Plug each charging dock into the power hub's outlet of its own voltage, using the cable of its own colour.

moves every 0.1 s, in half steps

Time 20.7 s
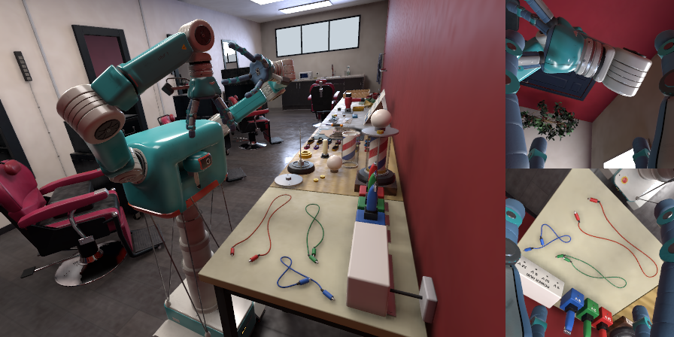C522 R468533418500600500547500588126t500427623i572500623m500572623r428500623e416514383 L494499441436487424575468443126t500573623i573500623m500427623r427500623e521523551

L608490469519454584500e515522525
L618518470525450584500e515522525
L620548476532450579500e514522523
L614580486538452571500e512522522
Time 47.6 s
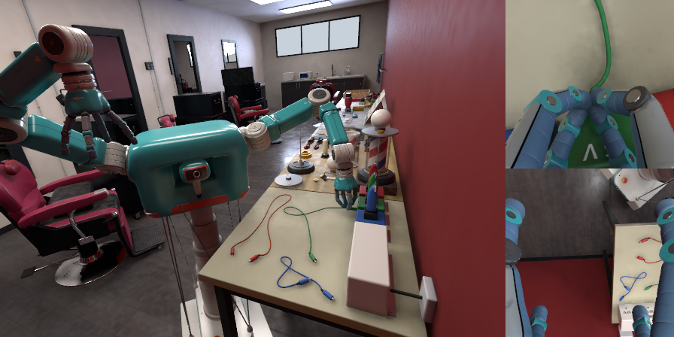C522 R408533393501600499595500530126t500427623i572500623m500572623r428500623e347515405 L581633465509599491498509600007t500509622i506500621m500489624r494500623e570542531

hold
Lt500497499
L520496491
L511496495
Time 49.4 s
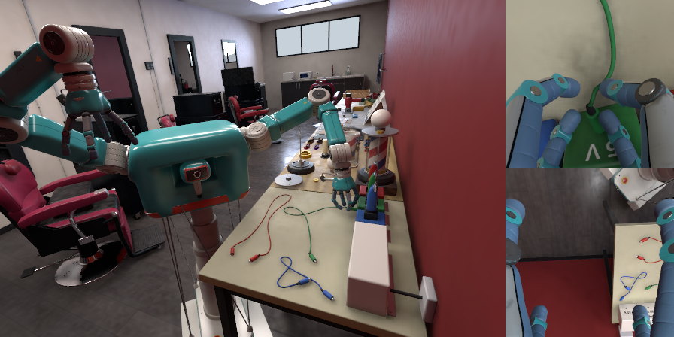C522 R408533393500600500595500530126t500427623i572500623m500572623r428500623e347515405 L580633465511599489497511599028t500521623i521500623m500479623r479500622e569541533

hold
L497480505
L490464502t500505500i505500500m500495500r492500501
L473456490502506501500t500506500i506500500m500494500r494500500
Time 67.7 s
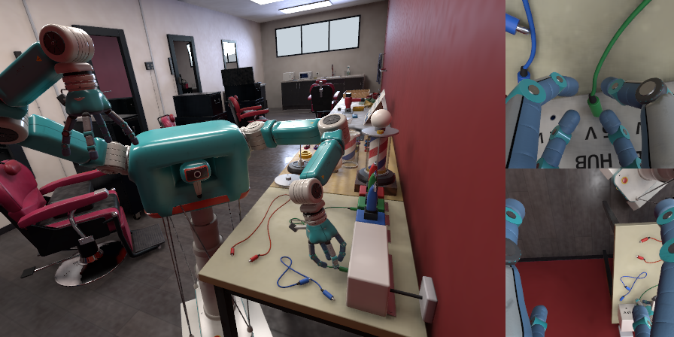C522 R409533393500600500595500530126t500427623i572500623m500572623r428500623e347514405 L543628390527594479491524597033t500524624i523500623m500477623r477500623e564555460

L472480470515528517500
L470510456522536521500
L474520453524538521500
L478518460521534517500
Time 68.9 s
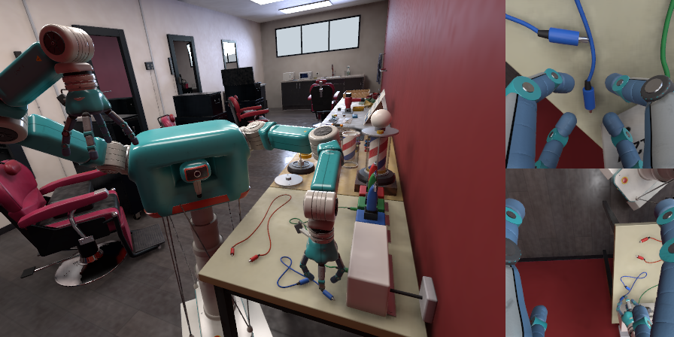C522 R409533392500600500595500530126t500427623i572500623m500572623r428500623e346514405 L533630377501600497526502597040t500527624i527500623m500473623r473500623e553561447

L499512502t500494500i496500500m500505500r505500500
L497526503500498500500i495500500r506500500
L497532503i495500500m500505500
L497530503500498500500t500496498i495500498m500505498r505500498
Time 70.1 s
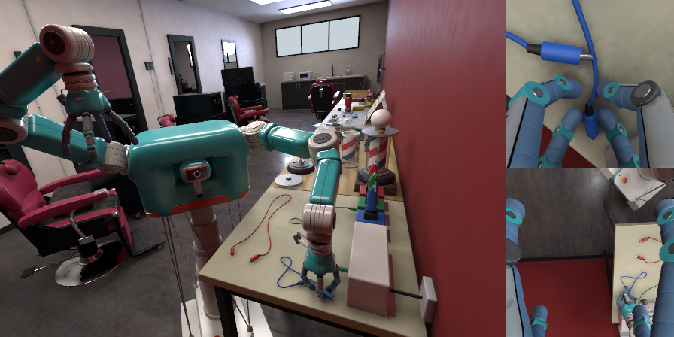C522 R409533393500600500595500530126t500427623i572500623m500572623r428500623e346514405 L532639378501600497524502597021t500517623i518500623m500482624r483500624e553567446

Lt500495500i495500500m500506500r506500500
Lt500495500i495500500m500501499r501500499
Lt500495500i495500500
Lt500495500i495500500m500500499
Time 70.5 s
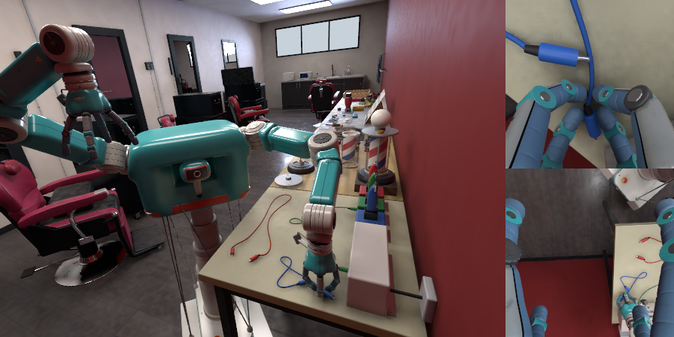C522 R409533393500600500595500530126t500427623i572500623m500572623r428500623e346514405 L532639378501600497524502597016t500513623i513500623m500483623r484500623e553567446

Lt500498499i498500499m500504499r504500499
Lt500495497i492500496m500511496r511500496
Lt500491494i487500492m500517492r517500492
Lt500489494i485500491m500517491r517500491
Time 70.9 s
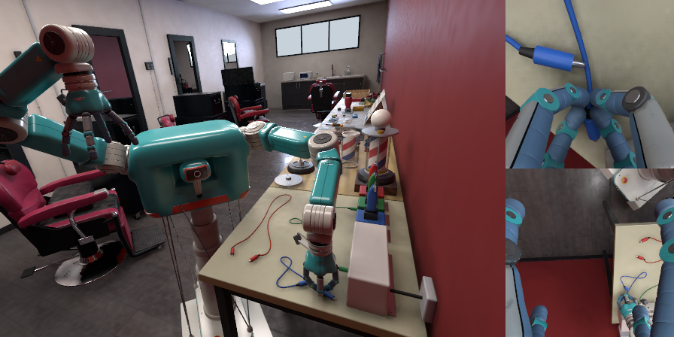C522 R409533392500600500595500530126t500427623i572500623m500572623r428500623e346514405 L532640378501600497525502597008t500509621i508500621m500487622r491500620e553567446

Lt500491495
Li488500493r511500494
hold
Lt500493496i491500494m500513493r508500495
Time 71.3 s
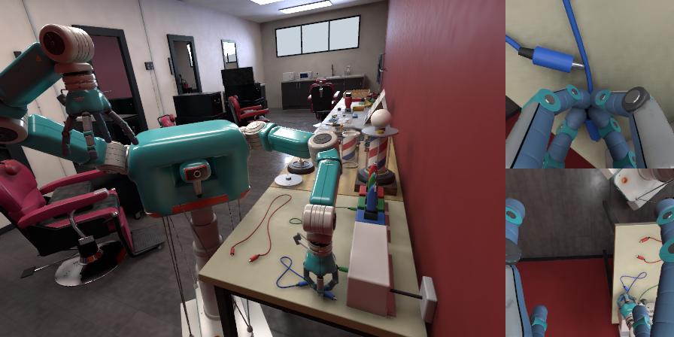C522 R409533393500600500595500530126t500427623i572500623m500572623r428500623e346514405 L532640378501600497524502597008t500508621i507500621m500487622r492500620e553567446

L500496502t500492495i489500493m500515492r510500494
L501484504
L500466506500496500500t500493497i491500495m500513494r508500496
L500452518500488500500t500497499i496500498m500508497r503500499e516468517
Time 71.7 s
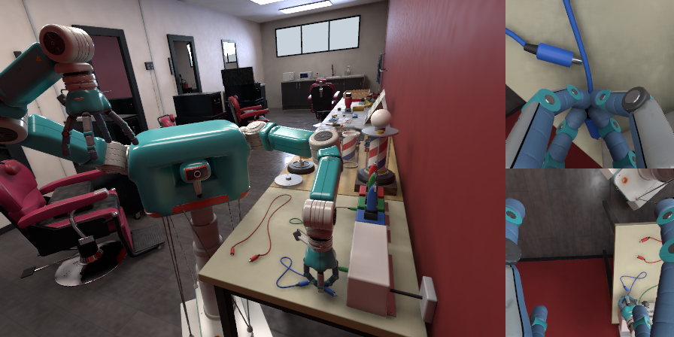C522 R409533392500600500595500530126t500427623i572500623m500572623r428500623e346514405 L532636378501600497522502597008t500508622i507500621m500487622r492500620e553565447

L500450533500482500500i498500499m500506498r501500500e525462527
L500458535500480500500m500507497r502500499e523470525
L500470527500484500500e517478518
L500484515i497500498
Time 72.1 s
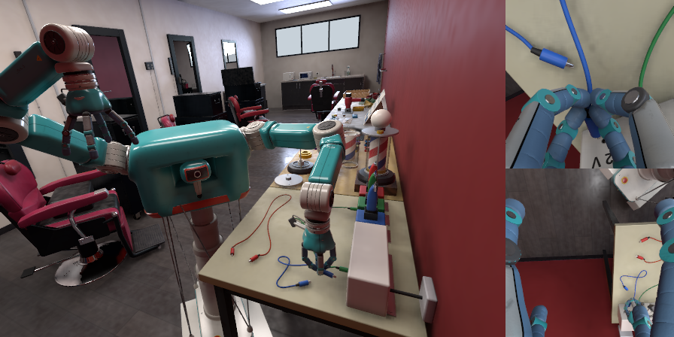C522 R409533393500600500595500530126t500427623i572500623m500572623r428500623e347514405 L533628385502600497510503599008t500509622i508500621m500487623r492500621e558558452

hold
hold
hold
hold
L504496516498498499500
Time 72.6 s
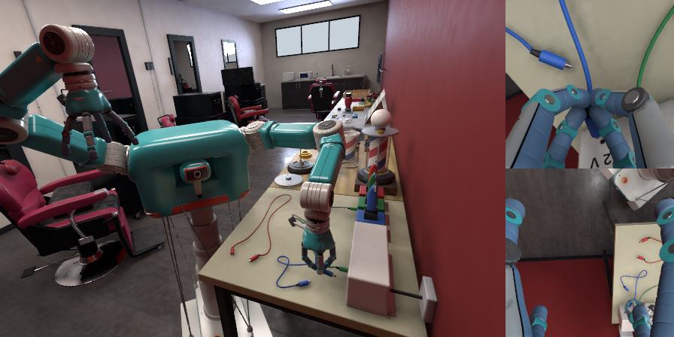C522 R409533392500600500595500530126t500427623i572500623m500572623r428500623e347515405 L533628385502600498510502599008t500509622i507500621m500487623r492500621e558558452

L510494531498496499500
L517494551497494497500
L521494569497490497500
L528492586495488497500
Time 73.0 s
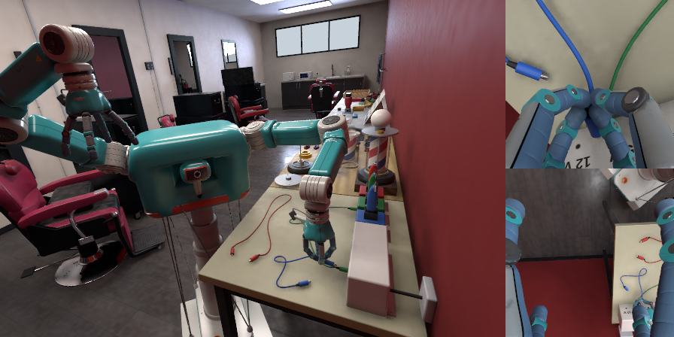C522 R409533392500600500595500530126t500427623i572500623m500572623r428500623e347515405 L536628393504600496506504600008t500509622i507500621m500487623r492500621e565556461

L533492599495488495500
L534492603495488495500
L532494597497486495500
L534508578497488495500e519486569
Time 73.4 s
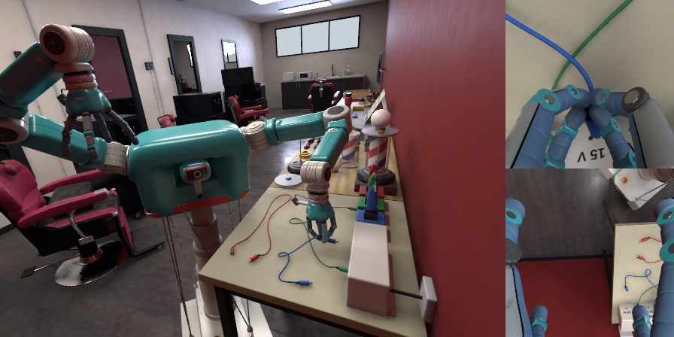C522 R409533393500600500595500530126t500427623i572500623m500572623r428500623e347515405 L544627416509599492495509600008t500509622i507500621m500487623r492500621e574552480

L534524555497490497500
L527530524500494498500
L516528504500496500500
L508516498
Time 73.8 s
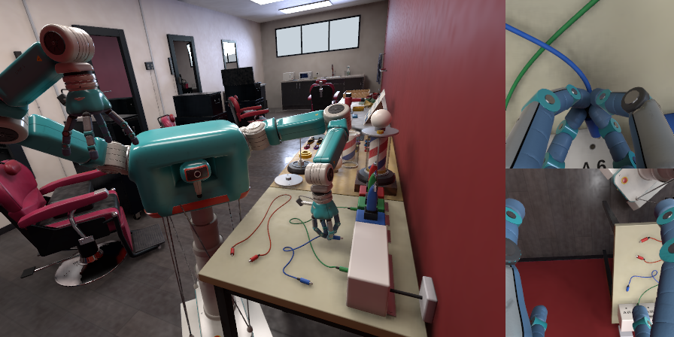C522 R409533393500600500595500530126t500427623i572500623m500572623r428500623e347515405 L550633423511599491490510599008t500509622i507500621m500487623r492500621e576552487

hold
hold
hold
L504498491
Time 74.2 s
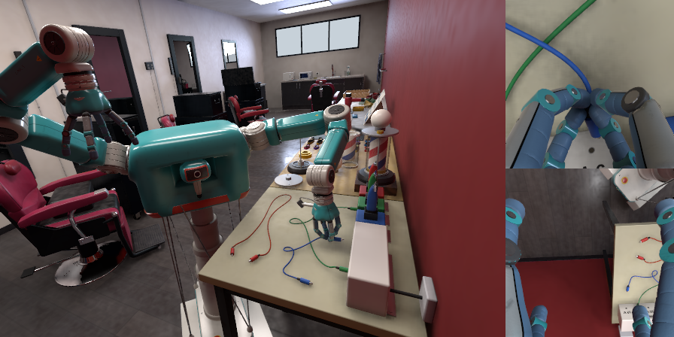C522 R409533393500600500595500530126t500427623i572500623m500572623r428500623e347515405 L550633422511599491490510599008t500509622i507500621m500487623r492500621e576552487

L510500481
L513500478
L516500480500500498500
L515500484
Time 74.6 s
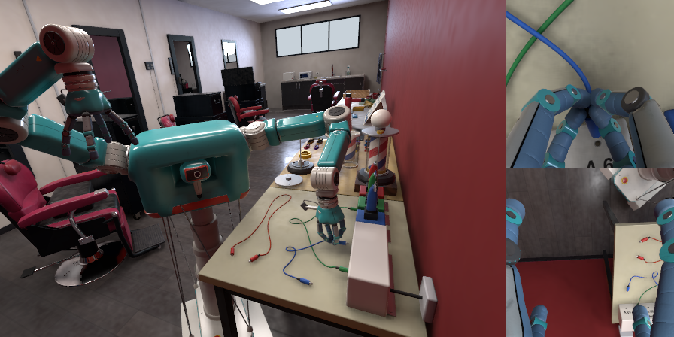C522 R409533392500600500595500530126t500427623i572500623m500572623r428500623e347515405 L553634418511599491490510599008t500509622i507500621m500487623r492500621e575554484

L514498490
L511496493
L511496495498500499500
L510496498497500495500
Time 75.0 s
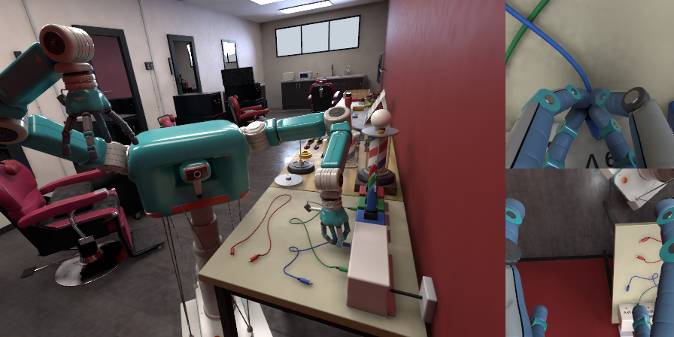C522 R409533393500600500595500530126t500427623i572500623m500572623r428500623e347515405 L555634416511599490490511599008t500509622i508500621m500487623r492500621e575554483

L510494498494500493500t500496498i495500497m500509496r504500498
L513494495494500493500t500494497i493500496m500511495r506500497
L517494494494500493500i491500495m500512493r507500496
L521496495497498495500t500492496i490500494m500514493r508500496
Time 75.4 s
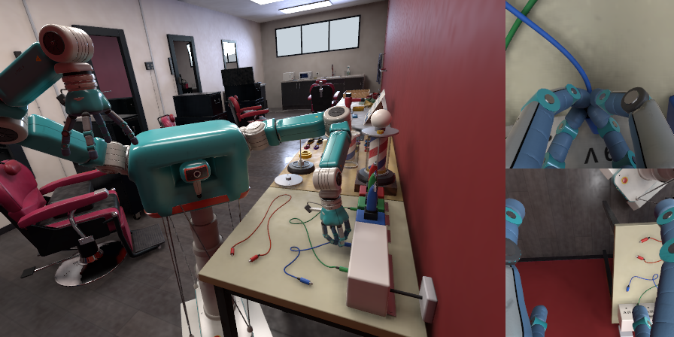C522 R408533393500600500595500530126t500427623i572500623m500572623r428500623e347515405 L556634415515598487491514599008t500508622i508500621m500487623r494500620e575554484

L527496493t500491495i488500493m500515491r509500494
L529496491m500516491r510500494
L529494491
L529494491
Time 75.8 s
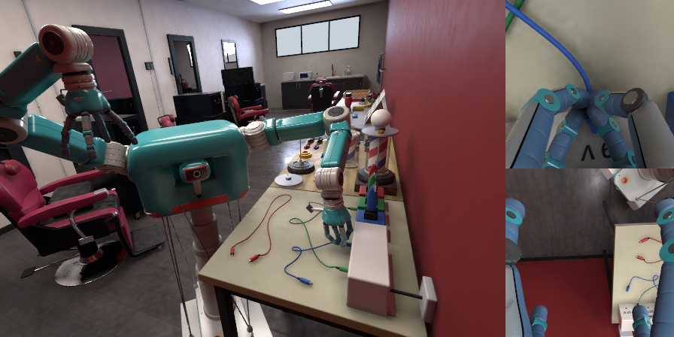C522 R408533393501600500595500530126t500427623i572500623m500572623r428500623e347515405 L558634415515598488491514599007t500507622i508500621m500488622r494500620e575554484

Li487500493
hold
hold
L519496493
L512496497
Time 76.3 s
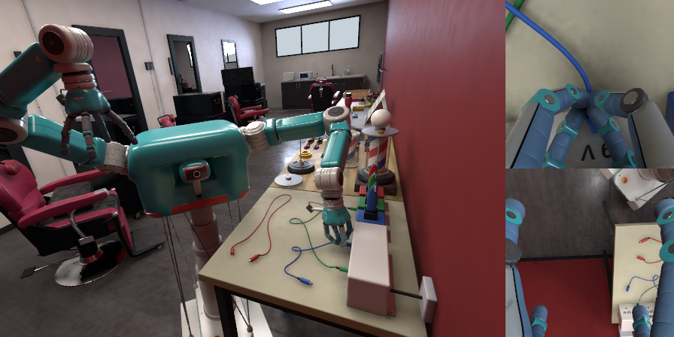C522 R408533393501600500595500530126t500427623i572500623m500572623r428500623e347515405 L558634415515598487491514599007t500507622i508500621m500488622r494500620e575554484

L502496500
L497498503
L495498503
hold
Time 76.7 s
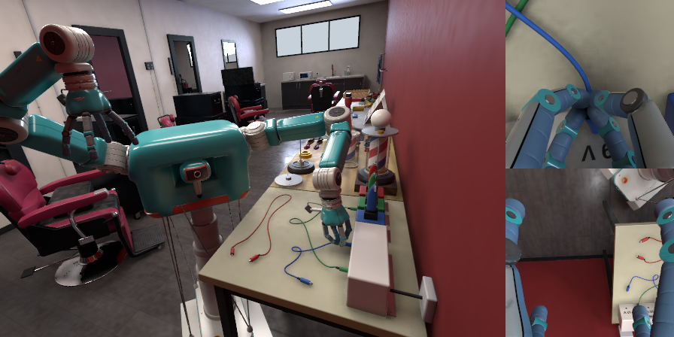C522 R409533392500600500595500530126t500427623i572500623m500572623r428500623e347515405 L557634415517598487490515598007t500507622i508500621m500487623r494500620e575554484

Lt500495497i492500495m500511494r505500497
Lt500494497i491500495m500513494r507500497
Li490500494m500514493r507500496
Lt500498498i495500497m500509495r503500498
Lt500507500i505500500m500499498r493500501
Lt500513501i512500502m500493500r487500503
Lt500513502i513500502m500492501r486500503
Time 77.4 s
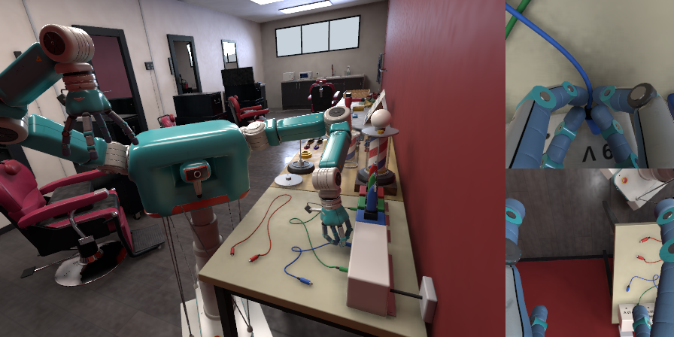C522 R409533392500600500595500530126t500427623i572500623m500572623r428500623e347515405 L557634415517598487490515598018t500516622i513500622m500484622r487500621e575554484

Lt500510502i512500502m500492501r487500503
L502496500t500503501i505500501m500496501r489500502
Lm500499500r497500501
Lr501500500
hold
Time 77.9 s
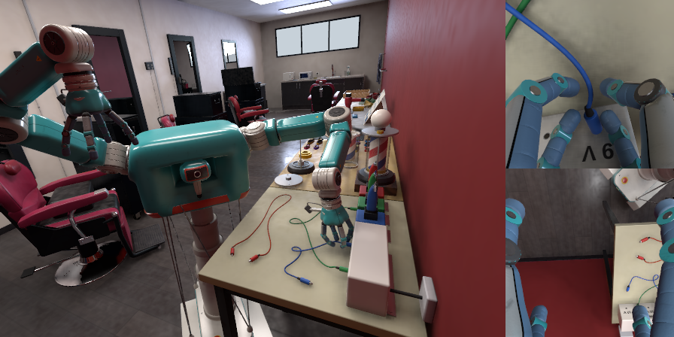C522 R409533393500600500595500530126t500427623i572500623m500572623r428500623e347515405 L557634415517598487490515598029t500521624i521500623m500479623r478500624e575554484

hold
L495482503
L486464503t500504500i504500500m500496500r497500500
L469454493500498502500t500506500i506500500m500494500r495500500e493478489
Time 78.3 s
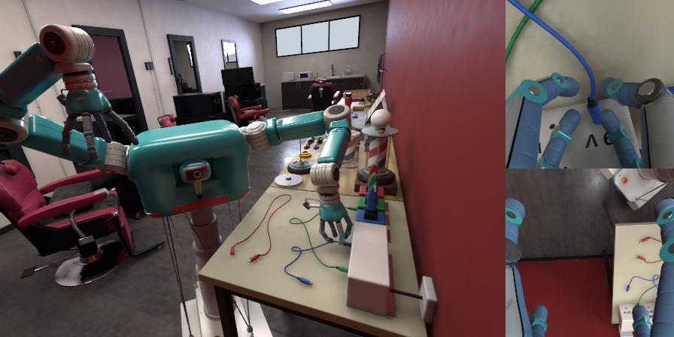C522 R409533393500600500595500530126t500427623i572500623m500572623r428500623e347515405 L555629415517598487490515598032t500523624i522500623m500478623r478500623e575552485

L451458477503496505500
L429480454506494507500
L416504436508492508500
L410514428509492510500
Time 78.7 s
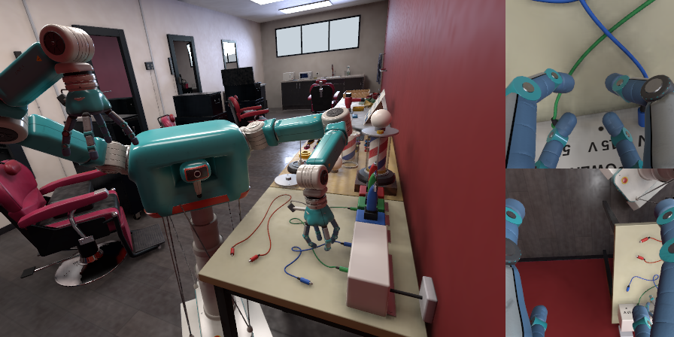C522 R409533392500600500595500530126t500427623i572500623m500572623r428500623e346514405 L539626404511599492485510598040t500527624i527500623m500473623r474500623e570552471

L408514428507492511500e447522402
L416512434504492509500e446520417
L428510444504492509500e450520432
L449508459504494507500
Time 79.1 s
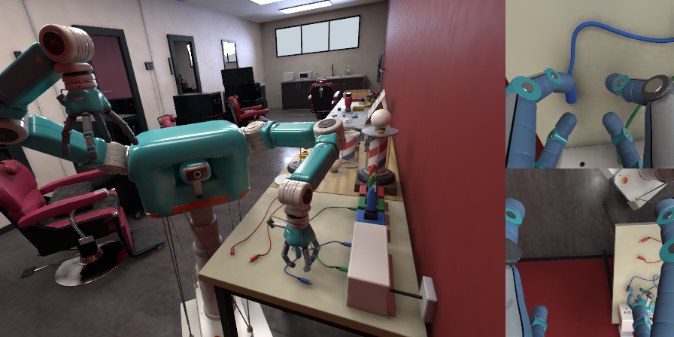C522 R409533392500600500595500530126t500427623i572500623m500572623r428500623e347515405 L521630391504600498478503598040t500527624i527500623m500473623r474500623e559557453

L465504474
L483500488500500502500
hold
L499498502
hold
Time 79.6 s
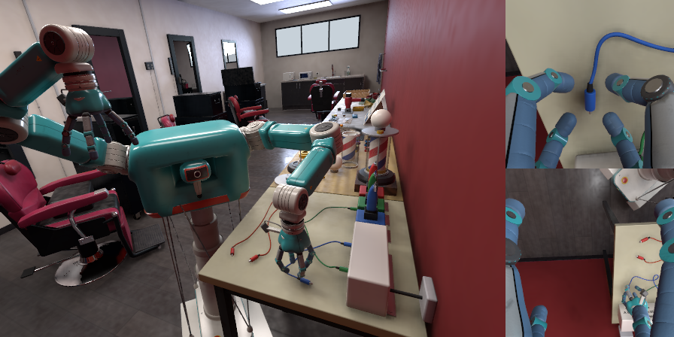C522 R409533392500600500595500530126t500427623i572500623m500572623r428500623e347515405 L518630388503600498478502597041t500527624i527500623m500473623r474500623e555559448

L500500500t500495500i495500500m500504500r505500500
L502512500t500494500m500505500r506500500
L502526501500504500500i495500500m500505500
L502530501t500497499i496500499m500504499r504500499
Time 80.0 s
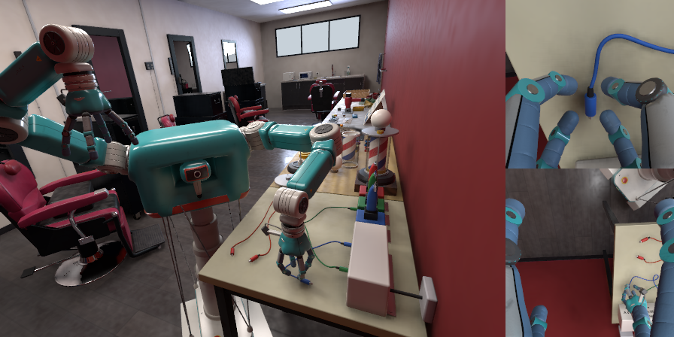C522 R409533392500600500595500530126t500427623i572500623m500572623r428500623e347515405 L518634388503600498479502598031t500522624i523500623m500477623r478500623e555561448

L502530501i498500500m500502500r501500500
L500526502498502500500
L500518502
L499510502500500500500
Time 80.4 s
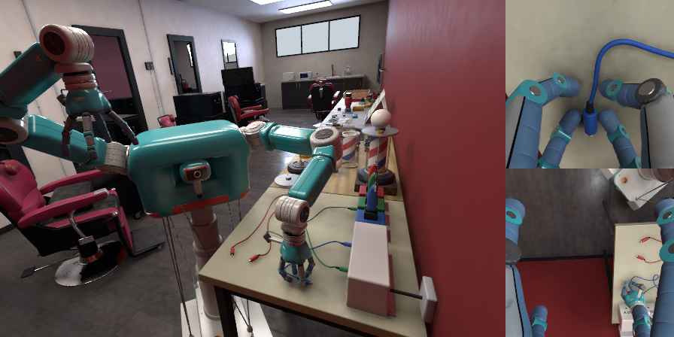C522 R409533392500600500595500530126t500427623i572500623m500572623r428500623e347515405 L519639388503600498480503598028t500520623i521500623m500479623r479500623e555564448

hold
hold
Lt500497501i497500501m500504500r505500500
Lt500496501i496500501m500505500r506500500
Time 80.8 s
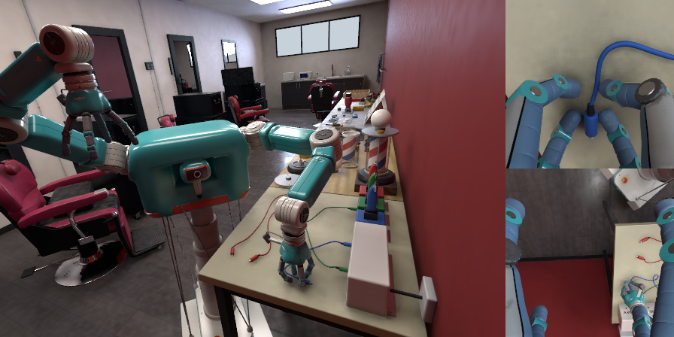C522 R409533393500600500595500530126t500427623i572500623m500572623r428500623e347515405 L518640388503600498480503598027t500520623i520500623m500479623r480500624e554564448

Lm500505500
Lt500495500i495500500m500505500r506500500
Lt500494500i494500500m500501500r501500500
Lr501500499
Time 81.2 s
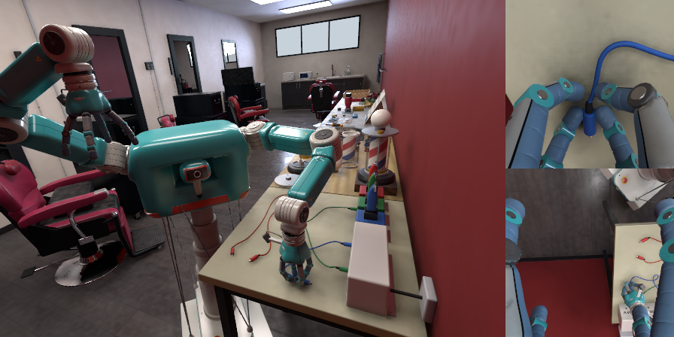C522 R409533393500600500595500530126t500427623i572500623m500572623r428500623e347515405 L518639388502600498480503598019t500516624i516500623m500483624r484500624e554564448

Lt500494500i494500500m500500499
Lt500496498i495500498m500508497r508500497
Lt500492496i490500494m500515494r515500494
Lt500489493i485500490m500521490r521500490
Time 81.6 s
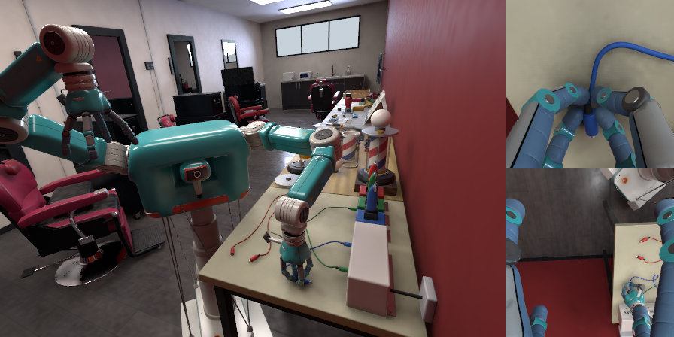C522 R409533393500600500595500530126t500427623i572500623m500572623r428500623e347515405 L518640388503600498480502598013t500510623i509500623m500483623r486500623e554564448

Lm500520490
hold
hold
hold
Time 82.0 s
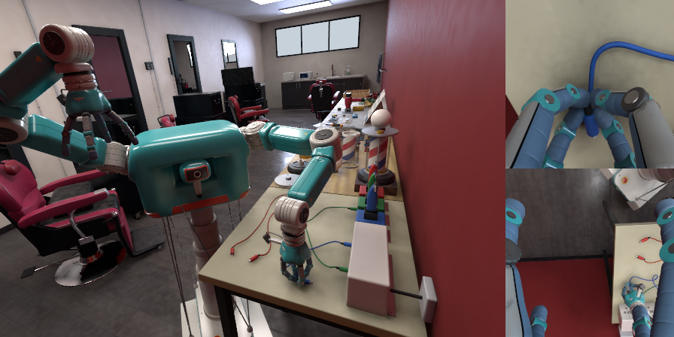C522 R409533393500600500595500530126t500427623i572500623m500572623r428500623e347515405 L518640388503600498480503598011t500509622i508500621m500485623r487500623e554564448

L501486504
L503470505
L508454516500498500500
L512450532500494500500e523464525
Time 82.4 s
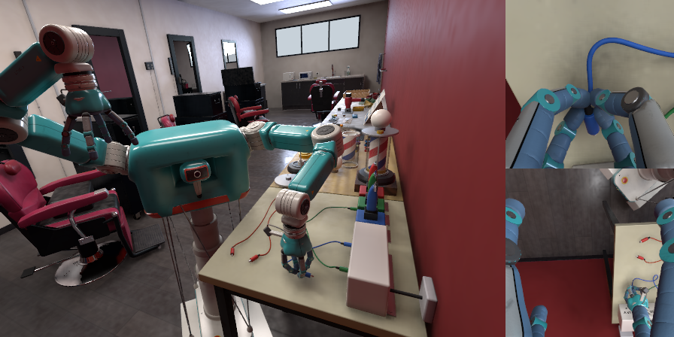C522 R409533392500600500595500530126t500427623i572500623m500572623r428500623e347515405 L519635390503600498480503598010t500509622i508500621m500485623r487500623e556561449

L513456534500494500500
L511468526500496500500
L505484513i488500493m500515492
hold
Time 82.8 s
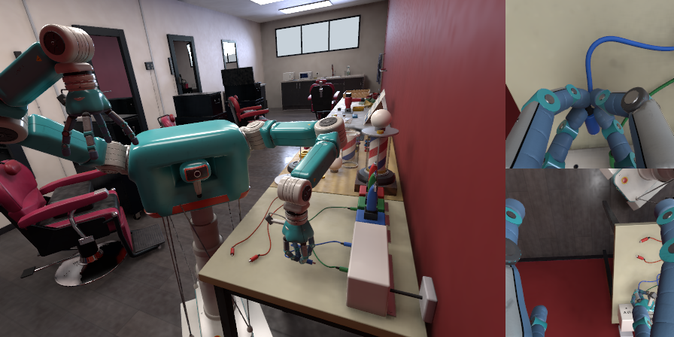C522 R409533392500600500595500530126t500427623i572500623m500572623r428500623e346514405 L522628395503600498476503597007t500508622i508500621m500488622r486500624e560556454

hold
L508496516
L521494536500500498500
L537494559497502497500
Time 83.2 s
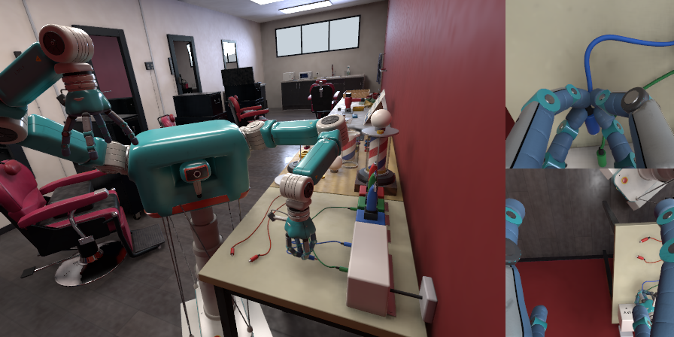C522 R409533392500600500595500530126t500427623i572500623m500572623r428500623e346514405 L525628400504600498477503597007t500508622i508500621m500488622r486500624e562555457

L550494578
L561492594499502496500
L565490603497504495500
L568490607497504495500
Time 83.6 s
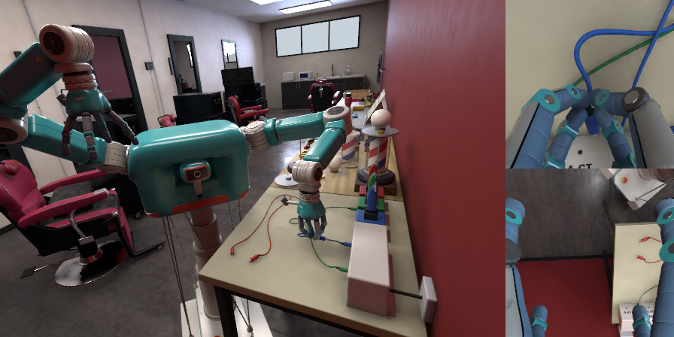C522 R409533392500600500595500530126t500427623i572500623m500572623r428500623e346514405 L539627420507600495479507598007t500508622i507500621m500488622r486500624e573552477

L568492607499504494500
L568492607499504494500
L567494603497504497500
L566504591497502497500t500493496i490500494m500513493r517500491
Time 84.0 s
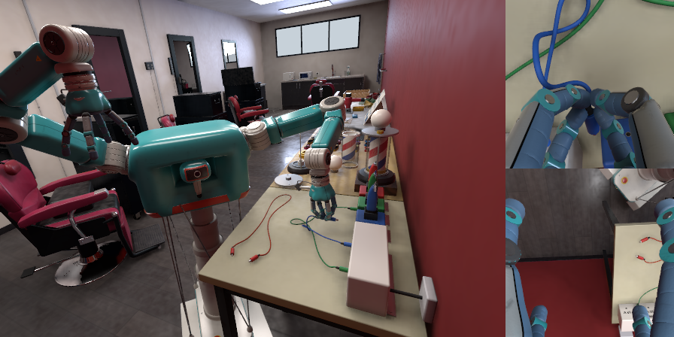C522 R409533392500600500595500530126t500427623i572500623m500572623r428500623e346514405 L552626440510599492482509598007t500508622i507500621m500488622r486500624e577547505

L559518572499502496500t500497498i495500497m500508496r512500494
L542528535t500498499i497500499m500506498r510500496
L524532506
L512522497r511500495
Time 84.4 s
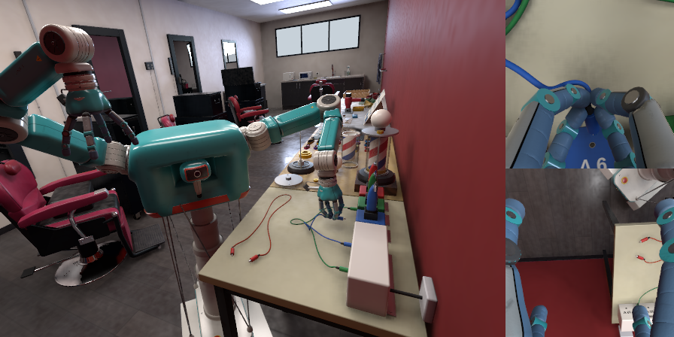C522 R409533392500600500595500530126t500427623i572500623m500572623r428500623e346514405 L562632449512599492483510598008t500509622i508500622m500488623r485500624e576547515

Li496500498m500507497
hold
L498496500
L498496500500502500500
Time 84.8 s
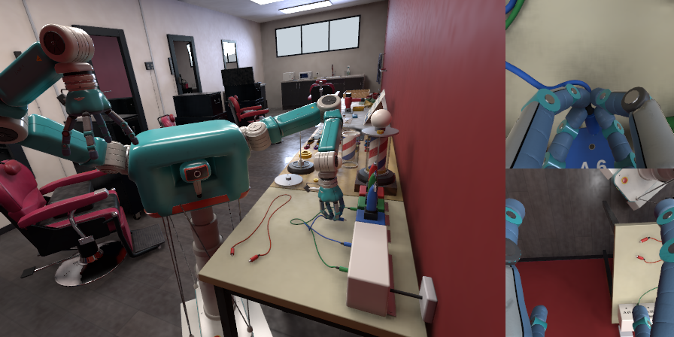C522 R409533393500600500595500530126t500427623i572500623m500572623r428500623e346514405 L562633449512599492483510598008t500509622i508500622m500488623r485500624e576547515

hold
hold
L508498492500498500500
L517500484
